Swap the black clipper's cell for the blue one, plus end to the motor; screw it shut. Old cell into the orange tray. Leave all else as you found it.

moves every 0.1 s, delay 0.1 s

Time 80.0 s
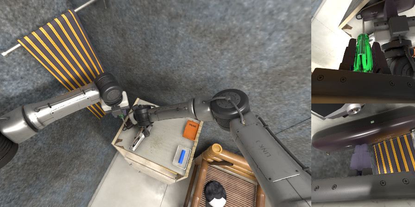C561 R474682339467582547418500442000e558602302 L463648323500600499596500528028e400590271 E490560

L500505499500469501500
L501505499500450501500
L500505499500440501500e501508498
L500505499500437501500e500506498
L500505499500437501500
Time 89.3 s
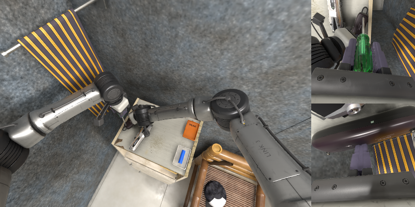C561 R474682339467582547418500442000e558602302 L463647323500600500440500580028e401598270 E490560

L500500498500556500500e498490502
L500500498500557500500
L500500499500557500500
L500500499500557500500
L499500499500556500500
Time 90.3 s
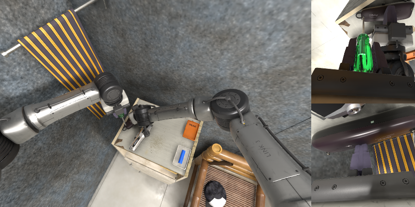C561 R474682339467582547418500442000e558602302 L463647323500600500595500531028e400591271 E490560

L500505499500498500500
L500505499500489500500
L500505499500470501500e501503500
L501505499500450501500e501505499
L501505499500439501500e501508498
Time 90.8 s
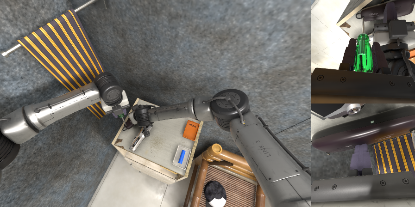C561 R474682339467582547418500442000e558602302 L463647323500600499585500553028e401591271 E490560

L500505499500437501500e501509498
L500505499500437501500e501510498
L500505499500437500500e501512497
L500505499500438501500e501510497
L500505500500438501500
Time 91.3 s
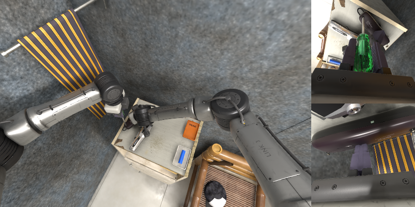C561 R474682339467582547418500442000e558602302 L463647323500600500490500600028e401595270 E490560

L500505500499437501500
L499505500500437500500
L499505499500437500500
L499505499500437501500e502511497
L500505499500437501500e502510497
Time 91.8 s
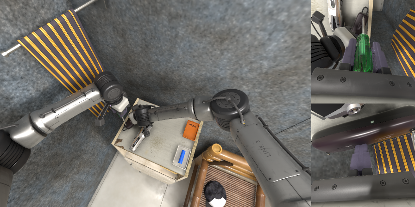C561 R474682339467582547418500442000e558602302 L463647324500600499403500525028e402601269 E490560

L499505499500437501500e502511496
L499505499500437500500e502512496
L499505499500437500500
L499505498500437501500
L500505498500437501500
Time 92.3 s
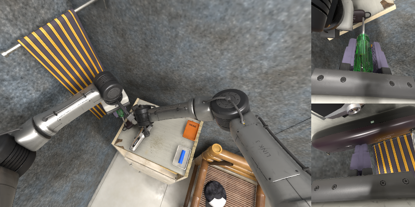C561 R474682339467582547418500442000e558602302 L463647324500600499427500432028e404606267 E490560

L499505498500437501500
L499505498500441500500e504514495
L499505498500461500500
hold
hold
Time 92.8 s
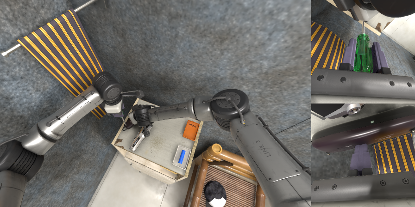C561 R474682339467582547418500442000e558602302 L462647323501600499507499400028e405611266 E490560

hold
L501503499
L501500499501503501500
L501499499501522500500
L500500500500542500500
L500500500500554500500
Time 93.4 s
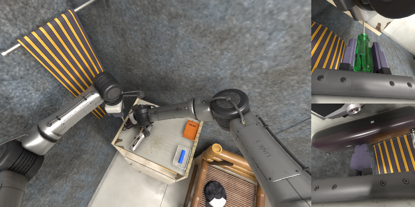C561 R474682339467582547418500442000e558602302 L463647323500600500486500401028e405609266 E490560

L501500500500556500500e495486504
L501499500500557500500
L501500500500557500500
L501500499500557499500
L501500499500556499500
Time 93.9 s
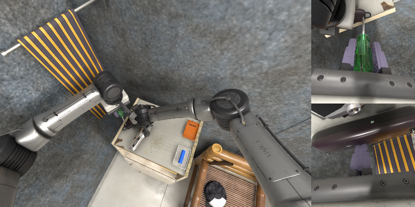C561 R474682339467582547418500442000e558602302 L463647324500600500408500460028e403604268 E490560

L501500499500556500500e497488503
L501500499500557500500
L501500499500557500500
L500500499500557500500
L500500499500557500500
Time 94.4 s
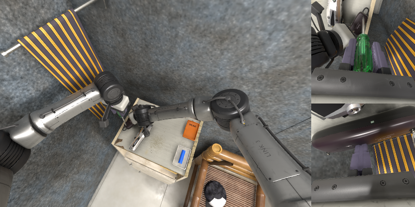C561 R474682339467582547418500442000e558602302 L463647323500600500418500558028e402599269 E490560

L500500499500557500500e498488503
L500500498500557500500
L500500498500556500500
L500501498500556500500
L500501499500557499500
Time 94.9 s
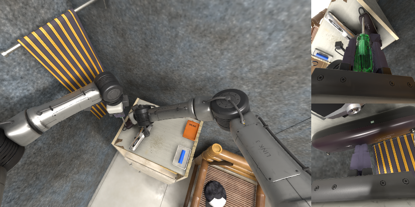C561 R474682339467582547418500442000e558602302 L463647323500600500507500600028e401594270 E490560

L499501499500557499500
L500500499500557500500e499491502
L500500499500557500500
L499501499500553500500
L499504499500533499500
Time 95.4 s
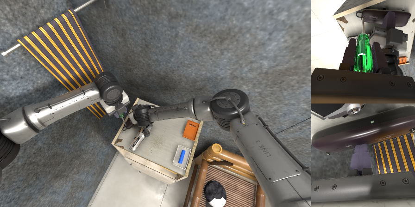C561 R474682339467582547418500442000e558602302 L463647323500600500593500537028e400591271 E490560

L499506499
L500505499500499501500
L501505499500489501500
L500505499500469501500
L500505499500450500500e501506499
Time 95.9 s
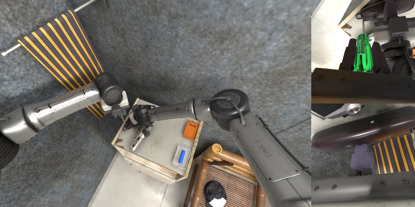C561 R474682339467582547418500442000e558602302 L463647323500600499589500545028e401591271 E490560

L500505499500440500500e500507498
L501505499500438501500e501508498
L501505499500437501500e502510498
L500505499500437501500e502511498
L500505500500437500500e502511498
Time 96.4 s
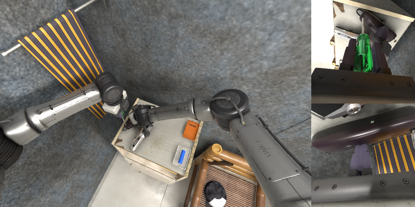C561 R474683339467582547418500442000e558602302 L463647323500600500513500599028e401595270 E490560

L500505500499437500500
L500505500500437501500
L500505499500437501500
L500505499500437500500
L499505499500437500500e502511497
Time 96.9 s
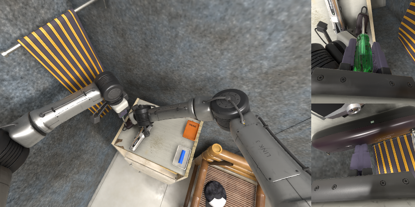C561 R474682339467582547418500442000e558602302 L463647324500600500416500555028e402600269 E490560

L499505499500437500500e502510497
L499505499500437500500e502512496
L500505499500437501500e503513496
L500505499500437501500e504514496
L499505499500437500500e503515495
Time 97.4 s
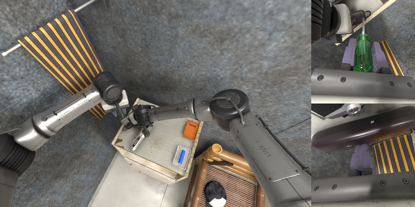C561 R474682339467582547418500442000e558602302 L463647324500600499420499440028e404605268 E490560

L499505498500437500500e503515494
L499505498500437500500e504516494
L500505498500442501500e504515494
L500505498500462501500
L500505498501484500500
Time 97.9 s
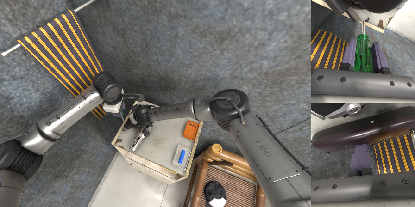C561 R474682339467582547418500442000e558602302 L463647323500600499502499400028e406611266 E490560

hold
L500505499500499500500
hold
hold
hold
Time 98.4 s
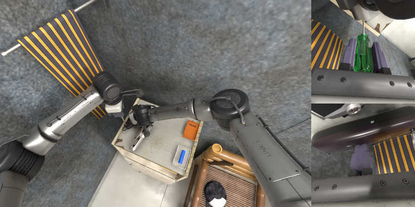C561 R474682339467582547418500442000e558602302 L463647323501600499508499400028e406611266 E490560

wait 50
R502501497
R504499496500500500540 L500504499
R506495491501501501540
R508492487502502502540 L500503499
R508492480504503502540 L501503500499499501500
R509494477505504503540e516508497 L503503501498499503500
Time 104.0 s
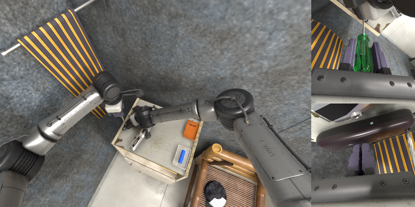C561 R477680335466580549417500444012e564603302 L463647323501600499508499400028e406611266 E490560

R503496478504506503536e508507497 L507503505496499505500
R498498480502508502500 L509504508493500507500
R488499478501511501500 L512505511491500509500
R483500474500514500500 L513506511491499510500e533486521
R478501474499518500500 L514507511491499510500e534481521
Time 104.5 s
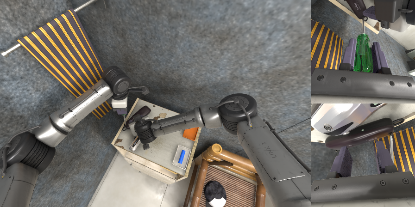C561 R476678323472576558410500457052e561609299 L467647328488599488508489401028e419607274 E490560

R477500480499522499500 L513508511491500509500e535480519
R477501488498527499500 L512508510492500509500e536482516
R479501496497530500500 L510508508493499507500e533489511
R484502503497531500500 L506506505496499505500
R491502508497530500500 L503505502
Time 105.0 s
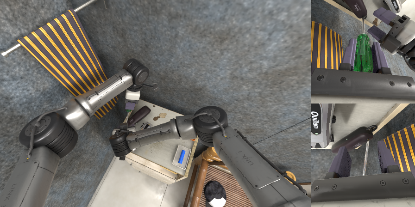C561 R464678317504579561400500507052e539617291 L473649333472592472512475404028e436598282 E490560

R496503510496529501500e471504486 L501503500500500500500
R499503512496528502500e474501488
R503505512496527502500e478501489
R506506510496525502500
R507507509496523503500
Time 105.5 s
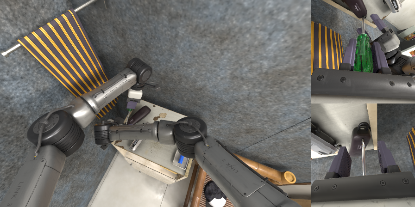C561 R463680323528583548414500551052e526618285 L473650334472592472511474404028e437598282 E490560

R507508509497519502500
R507509507498513501500
R505509504499508501500
R503508502
R501506501500501500475
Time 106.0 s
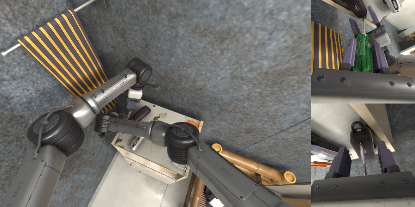C561 R467685326537586535431500572052e522619282 L473650334472592472511474404028e437598282 E490560

hold
R500501500
hold
hold
hold
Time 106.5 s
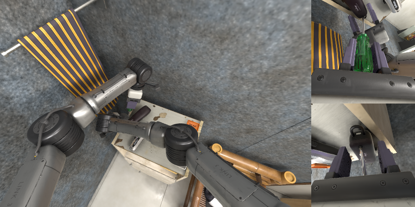C561 R467686327537586535431500572052e521619281 L473650334472592472511474404028e437598282 E490560

hold
hold
hold
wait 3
L500504500
L500505500
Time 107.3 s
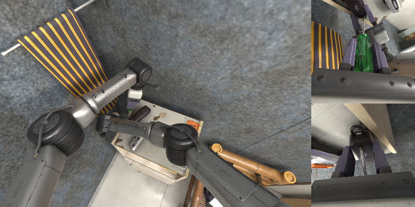C561 R467686327537586535431500572037e521619281 L473650334472592472511474404028e437598282 E490560

R500498499 L500506499
R500497499 L500507499
R500496500
L500507498
hold
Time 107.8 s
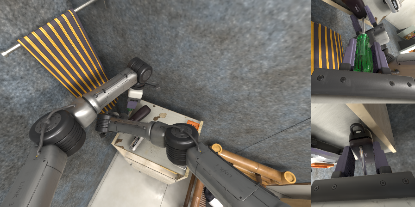C561 R467685327537586535431500572037e522619282 L474650334471591471512473404028e438598282 E490560

hold
hold
L499505499
R500499499 L500502499
L502496501e497494501
L504488504502499499500e499486504
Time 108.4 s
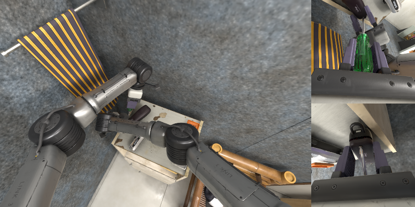C561 R467685327537586536431500572037e522619282 L474649334472592472511474404028e437597282 E490560

R500498500 L506480512504500496500e500482505
R500496501 L505477519506501493500
R500495500 L501481521506503490500
R500495500 L494487521506505487500
R500495500 L487495519506508486500
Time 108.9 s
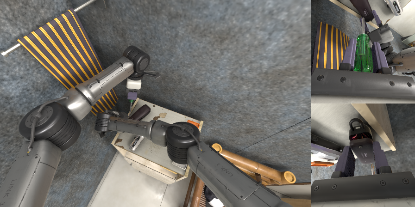C561 R467683327537586535431500572037e523619283 L475640343485597481504482402028e435591284 E490560

R499496500 L484500517505510485500
L484502515504511485500
L484502514503510486500
L487502511503508489500
L492501508502506492500
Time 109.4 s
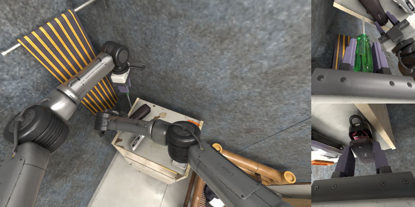C561 R467682327537586535431500572037e523618283 L466641351508599489482491402028e428592282 E490560

L497500504
hold
hold
hold
R501496500
R501491499
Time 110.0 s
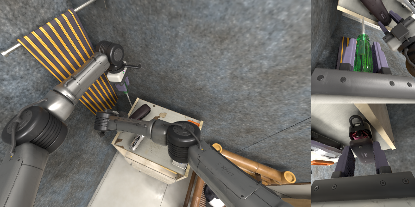C561 R467681326537586536431500572037e523618283 L466641351510599489481491402028e427592282 E490560

R504484497
R508480494501499500500
R517481489500496500500e531498516
R526486484500492499500e541500517
R535494479500488499500e550504515
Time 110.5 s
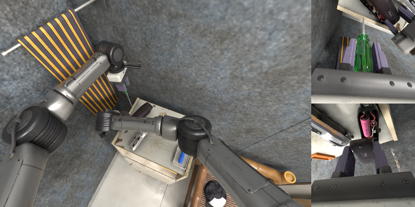C561 R473672322534586538426499568037e536617290 L466641351510599489481491402028e427592282 E490560

R541500476500486499500
R544504475499484500500 L500500500
R545505475499484500500
R545505475500484499500e554500502
R544505474500484499500e551496501
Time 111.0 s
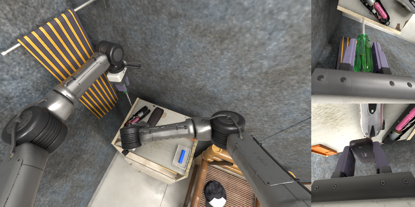C561 R498673308521585547409499542037e565620293 L466641351510599489481491402028e427592282 E490560

R540507476500484500500
R535511480499487500500
R524519486499491499500
R513524492500495499500
R505526497e503508494
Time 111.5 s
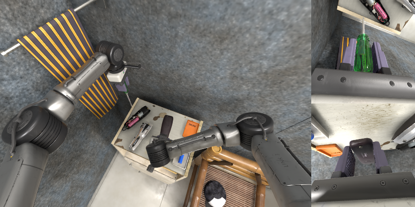C561 R511681300513586550403500526037e582621291 L466641351510599489481491402028e427592282 E490560

R502525500e499507495
R500520500
R499513500
R499508500
R500504500
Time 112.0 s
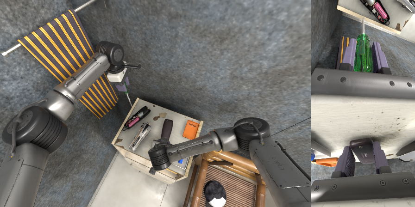C561 R511690300513585550403500526037e582624289 L466641351510599489481491402028e427593282 E490560

R500502500
R500501500500500501516
hold
R500500500500500500500
hold
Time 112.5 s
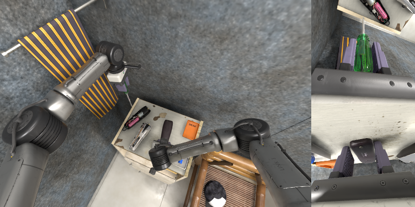C561 R511691300513586550403500525051e582624288 L466641351510599489481491402028e427593282 E490560

hold
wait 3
R500495500 L502501499500501501500
R499489501 L506502497500502503500
R494482503498502501500 L511503495500504505500
R487477505496504502474e492492508 L514504494500506507500
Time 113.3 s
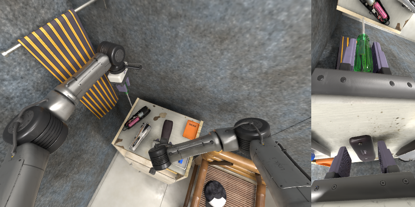C561 R511687300513586550403500526053e582623289 L467642351507599489479491403028e429593282 E490560

R474476508493508504500e482493509 L517505493500507509500
R464478512490511506500e473495508 L518505492500507509500
R457485514488513507500e466499505 L518505492501507509500
R453491515488513507500 L517505492501507510500
R451497515488513507500 L518505491500508510500
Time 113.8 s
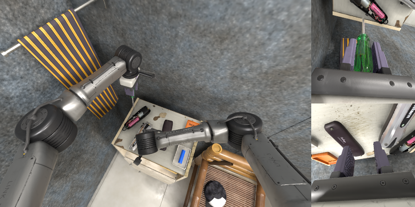C561 R494677305512594533410497543030e567621292 L476644347490599490469487406028e436593284 E490560

R451501516488513507500 L518505492500508509500
R450504516488514508500 L518506492500507509500
R450505516488514508500e451498493 L518506492500507509500e521497502
R454507515489512507500 L519505492500507510500
R460508515491510506500 L519504493500507510500
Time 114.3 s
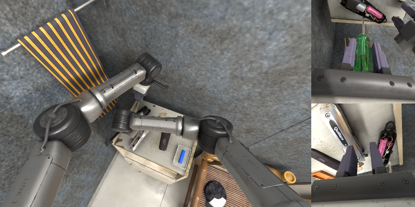C561 R468678314505600508423498564027e542622289 L486647342471596493459481411028e447592285 E490560

R473511510494507504500 L519505492500507509500
R484513505497504502500 L518506491500507509500
R494511502 L517505492500507509500
R498507501 L516504493500507508500
R500504501 L513503495500505506500
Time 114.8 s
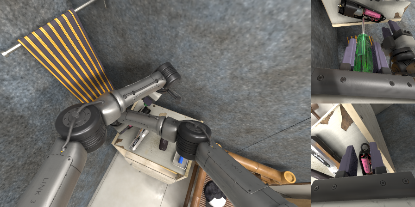C561 R457683317500600500430500571027e531621285 L495650338455589498452474417028e459593284 E490560

L508502497500503504500
L503501499
hold
hold
R501500501500501500474
R501502501 L501500500
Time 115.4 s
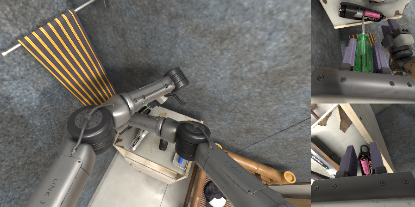C561 R457684317500600500430500571027e531621285 L498651337451587500450471418028e462594283 E490560

R500506501 L501503500500500501500
R500509501 L501505499
R501511501 L500507498500501500500
R501510501 L499507499
R500507501 L498505499
